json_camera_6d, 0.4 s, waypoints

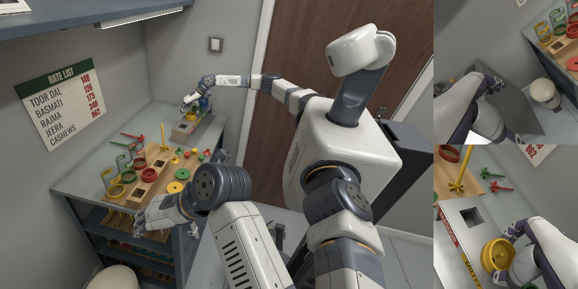R -153 -177 1234, -8 78 62, -98 4 -19, 52, tips 15 12 125, 24 79 126, 6 79 126, -11 43 56, -22 42 51. L -104 188 478, -7 79 61, 97 20 -15, 96, tips 15 12 123, 21 -106 124, 4 -106 125, -13 -107 122, -28 -104 102. Base. Camera 1589, 7 -79 -61
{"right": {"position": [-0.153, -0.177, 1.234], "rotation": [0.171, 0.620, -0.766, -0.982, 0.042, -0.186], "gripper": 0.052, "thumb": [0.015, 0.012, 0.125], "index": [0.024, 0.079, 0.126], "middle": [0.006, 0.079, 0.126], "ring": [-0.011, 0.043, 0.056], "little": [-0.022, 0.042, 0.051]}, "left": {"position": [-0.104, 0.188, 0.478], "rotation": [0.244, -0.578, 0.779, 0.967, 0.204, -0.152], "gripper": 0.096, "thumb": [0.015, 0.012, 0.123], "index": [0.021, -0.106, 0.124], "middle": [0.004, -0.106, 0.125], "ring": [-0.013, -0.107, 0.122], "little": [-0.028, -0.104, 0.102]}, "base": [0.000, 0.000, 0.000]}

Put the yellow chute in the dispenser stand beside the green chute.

{"right": {"position": [-0.153, -0.177, 1.234], "rotation": [0.180, 0.619, -0.764, -0.980, 0.048, -0.192], "gripper": 0.056, "thumb": [0.016, 0.009, 0.124], "index": [0.024, 0.082, 0.125], "middle": [0.006, 0.084, 0.126], "ring": [-0.011, 0.043, 0.056], "little": [-0.022, 0.042, 0.051]}, "left": {"position": [-0.104, 0.188, 0.478], "rotation": [0.244, -0.578, 0.779, 0.967, 0.204, -0.152], "gripper": 0.096, "thumb": [0.015, 0.012, 0.123], "index": [0.021, -0.106, 0.124], "middle": [0.004, -0.106, 0.125], "ring": [-0.013, -0.107, 0.122], "little": [-0.028, -0.104, 0.102]}, "base": [0.000, 0.000, 0.000]}
